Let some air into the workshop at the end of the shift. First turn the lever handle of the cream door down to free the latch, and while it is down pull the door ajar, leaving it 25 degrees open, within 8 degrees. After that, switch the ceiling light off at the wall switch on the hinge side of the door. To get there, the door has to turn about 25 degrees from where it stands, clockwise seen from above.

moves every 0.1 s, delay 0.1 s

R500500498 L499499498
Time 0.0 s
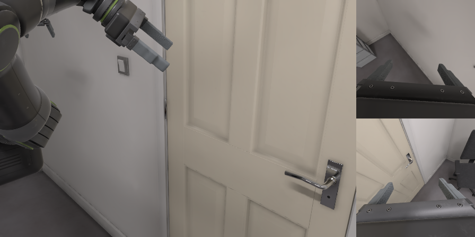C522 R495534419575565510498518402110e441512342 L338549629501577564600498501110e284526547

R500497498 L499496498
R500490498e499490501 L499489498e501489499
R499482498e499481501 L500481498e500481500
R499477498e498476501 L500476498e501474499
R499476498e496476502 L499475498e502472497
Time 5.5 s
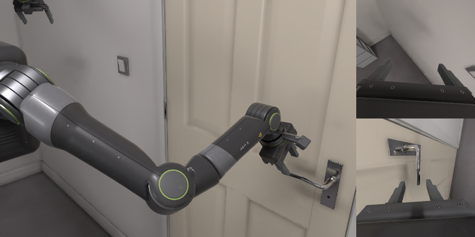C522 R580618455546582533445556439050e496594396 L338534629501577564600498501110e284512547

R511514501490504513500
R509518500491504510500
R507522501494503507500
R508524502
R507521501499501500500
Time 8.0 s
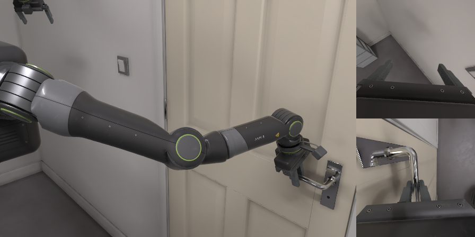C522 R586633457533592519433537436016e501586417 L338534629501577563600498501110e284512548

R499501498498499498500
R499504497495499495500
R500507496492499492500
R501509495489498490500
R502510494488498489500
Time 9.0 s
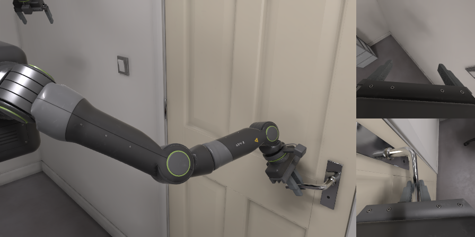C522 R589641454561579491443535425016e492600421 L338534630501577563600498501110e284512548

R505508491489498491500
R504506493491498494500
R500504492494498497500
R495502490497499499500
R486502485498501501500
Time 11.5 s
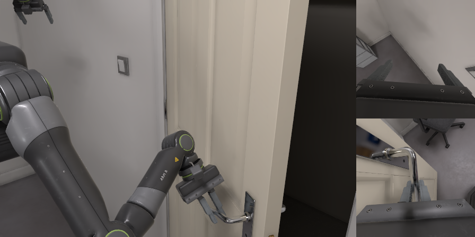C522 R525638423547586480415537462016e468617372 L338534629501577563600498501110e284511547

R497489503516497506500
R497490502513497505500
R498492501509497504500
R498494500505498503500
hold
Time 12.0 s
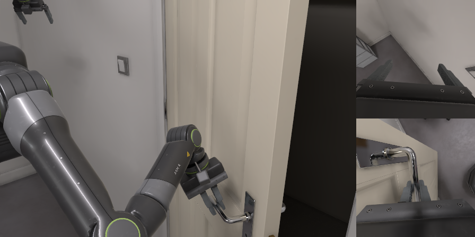C522 R525634425539592503412538472016e474601358 L338534629501577563600498501110e284511547

R499498499500498501500
hold
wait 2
R498499499499498500534
hold
hold
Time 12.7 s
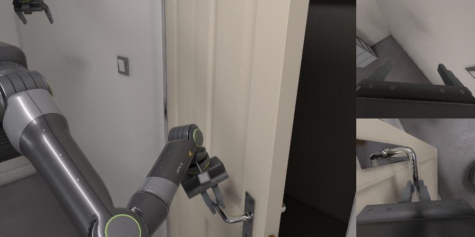C522 R525634425539592504412538472016e474601358 L338534629501577563600498501110e284511547

hold
hold
hold
R500499499
hold
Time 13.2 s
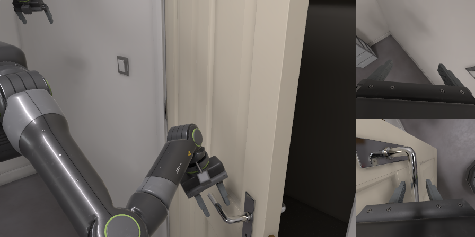C522 R524633425538592504412538470050e474601358 L338534629501577563600498501110e284511547

R497494498
R491483497
R483476495501500496500
R475474493503500490500
R473479493504500489500
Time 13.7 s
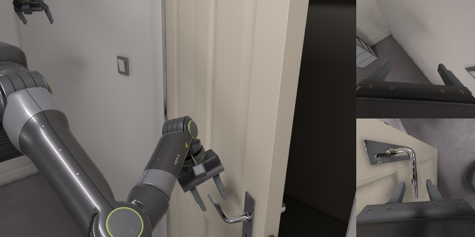C522 R519626424543590505414542471050e475590350 L338534629501577563600498501110e284511547

R478488494503500491500
R487496495502500495500
hold
R500500499
R500500499500500500500
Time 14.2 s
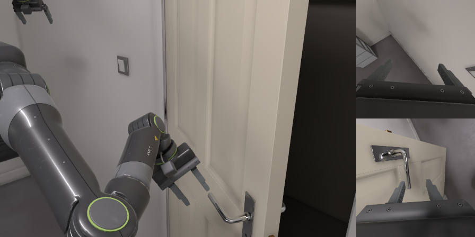C522 R511621422553585509420553473050e472585345 L338534629501577563600498501110e284511547

hold
hold
R499499499
L499500499500500500460
L503503501500501498460
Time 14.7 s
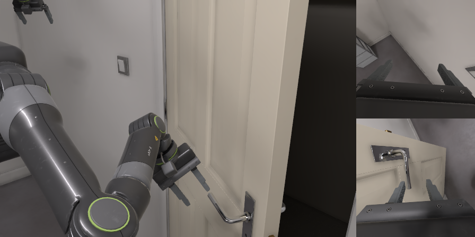C522 R511621422553585509420553473050e472585345 L338534629501577563600498501110e285510547

L507507505499502494460
L512513511498503490500
L516518516497504487460
L518521518496505484460
L518521518497505483460
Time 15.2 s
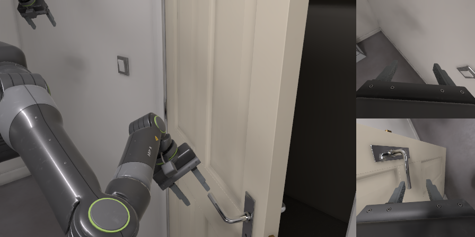C522 R511621422553585509420553473050e472585345 L345541636517578560598481496072e287509549

L516521516497505482460
L515521514498505482460
L515522511499504482464
L515523507499504482500
L514524503499504482500
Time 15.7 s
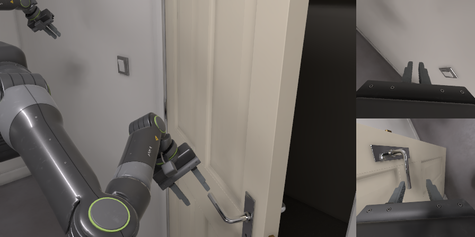C522 R511621422553585509420553473050e472585345 L354554644548570554586450489000e289513553

L514524499500504482500
L514524494500502482500
L513523490500500483500e494518503
L511520488500499485500
L509516487500498488500
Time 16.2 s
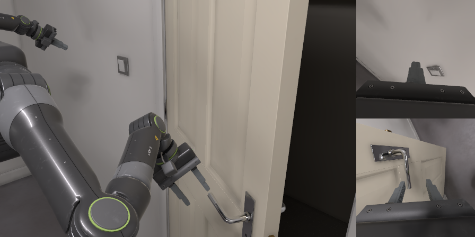C522 R511621422553585509420553473050e472585345 L362568644569550552564425487000e285523555

L510512486500498488500e491520500
L509509487500498489500e496509500
L507509488499497492500e498505500
L506508488499496493500e496509499
L505507489499495493500e492518499
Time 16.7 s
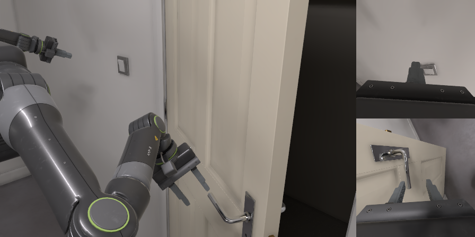C522 R511621422553585509420553473050e472585345 L367575638575536555549414490000e282530555

L509509486498493492500
L519513480496491491500
L528512480494489492500
L536509484492491496500
L543506487490493499500
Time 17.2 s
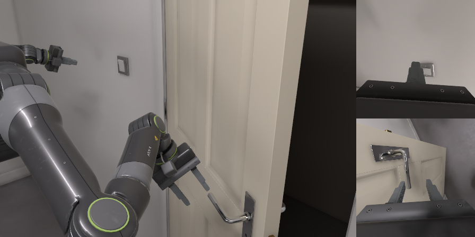C522 R511621422553585509420553473050e472585345 L378581630569530565537407504000e280564556

L547504491488495502500
L549502494487496504500
L549501494485497506500
L546500493485497507500
L538499492487497507500
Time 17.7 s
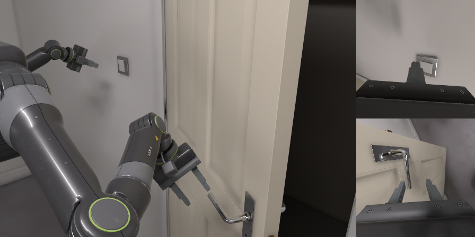C522 R511621422553585509420553473050e472585345 L405583627562550560541414530000e319594567

L528499493489497506500
L517499495492498504500
L509499498495499502500
L502500500498499501500
hold
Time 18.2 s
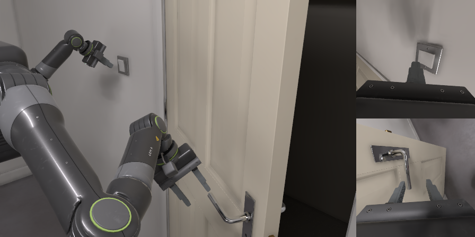C522 R511621422553585509420553473050e472585345 L418583625556564553546423545000e338595569

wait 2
L499499499
hold
L503498503
L508497509
L512497513
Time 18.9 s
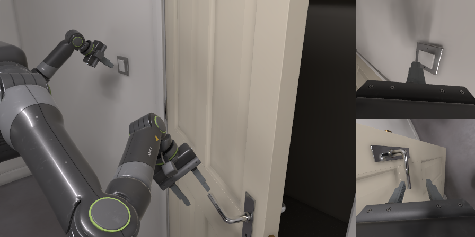C522 R511621422553585509420553473050e472585345 L419583626555564553546423545000e341594569

L514499514
L513499513
L510499509
L506498506
L504499505
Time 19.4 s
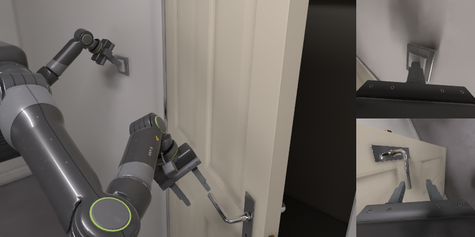C522 R511621422553585509420553473050e472585345 L426583633555564553546424545000e349592570

hold
L502499504
hold
hold
L494499496501500499540
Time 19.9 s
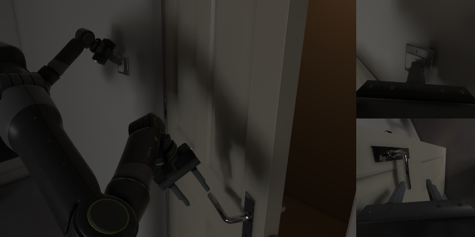C522 R511621421553585509420553473050e472585345 L426583633555565553547424545000e350592570

L486499488501500499540
L476500479500500500540
L470498474500500500540
L469498473500500500540
L472499475500500500540
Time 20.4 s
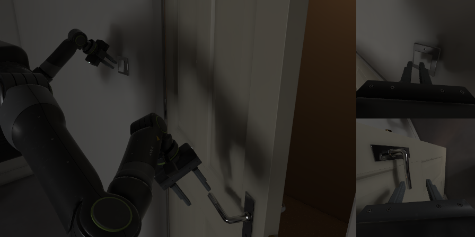C522 R511621422553585509420553473050e472584345 L417583624555564553546424545030e334594569

L480500481500500500540
L488500489500500500528
L494500495
hold
hold
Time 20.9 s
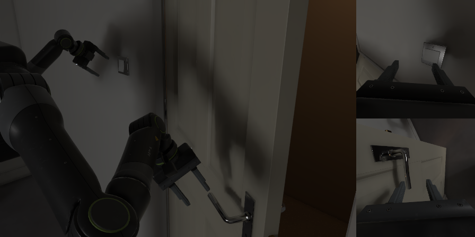C522 R511621422553585509420553473050e472585345 L409583617555564554546423544080e326593568

hold
hold
hold
L498499498
hold
L498499499
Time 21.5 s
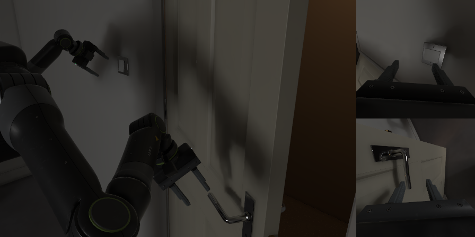C522 R511621422553585509420553473050e472585345 L409583617555564554546423544080e325593568

hold
hold
hold
hold
hold
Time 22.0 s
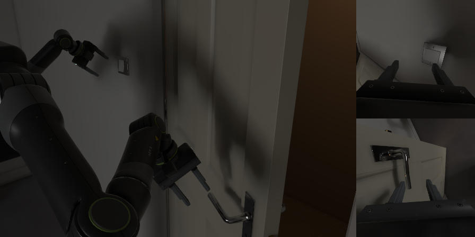C522 R511621422553585509420553473050e472585345 L409583617555564553546423544080e325593568

hold
hold
hold
hold
hold
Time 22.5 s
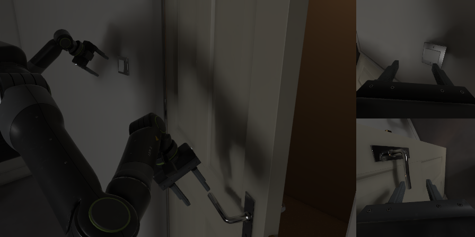C522 R511621422553585509420553473050e472585345 L409583617555564553546423544080e325593568

done
